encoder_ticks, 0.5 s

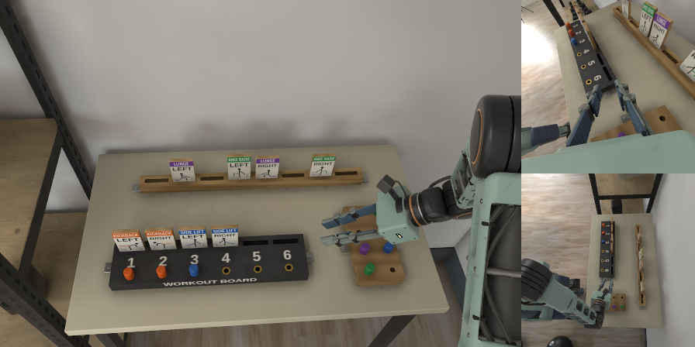R joints 4 42 -19 119 -105 -65 -159, 464 59 924, 17 73 -66, 98 -22 1, 32. Torso joints 395. Base. Camera 8 281 1757, 60 -8 -80, -8 -100 3
2098,2524,1831,3406,851,1308,236,32,395,0,0,2048

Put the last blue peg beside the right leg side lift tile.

2208,2557,1760,3368,799,1256,218,32,396,0,0,2048
